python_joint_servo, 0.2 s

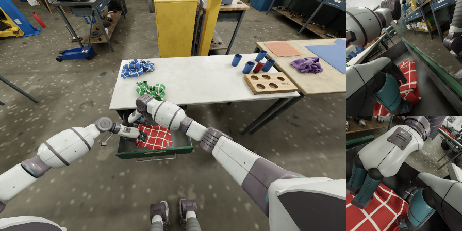R joints 58 5 -58 76 50 -71 -40, 615 200 678, 0 -15 -99, 0 99 -15, 51, tips 21 22 153, 30 94 155, 6 93 155. L joints 41 55 -51 101 96 -52 -74, 500 206 677, 0 -14 -99, 0 99 -14, 51, tips 21 -22 153, 30 -93 155, 6 -93 154. Torso joints 492. Base. Camera 179 -6 1445, 55 -5 -84, -9 -100 0
right.servo_j([1.006, 0.084, -1.010, 1.321, 0.873, -1.233, -0.693])
right.gripper.move(0.051)
right.move_thumb(0.021, 0.022, 0.153)
right.move_index(0.030, 0.094, 0.155)
right.move_middle(0.006, 0.093, 0.155)
left.servo_j([0.710, 0.959, -0.882, 1.760, 1.682, -0.910, -1.292])
left.gripper.move(0.051)
left.move_thumb(0.021, -0.022, 0.153)
left.move_index(0.030, -0.093, 0.155)
left.move_middle(0.006, -0.093, 0.154)
torso.move(0.492)
base.move(0.000, 0.000, 0.000)

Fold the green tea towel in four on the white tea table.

right.servo_j([1.007, 0.080, -1.011, 1.317, 0.872, -1.231, -0.693])
right.move_middle(0.006, 0.094, 0.155)
left.servo_j([0.712, 0.961, -0.884, 1.761, 1.673, -0.912, -1.285])
left.move_index(0.030, -0.094, 0.155)
left.move_middle(0.006, -0.094, 0.154)
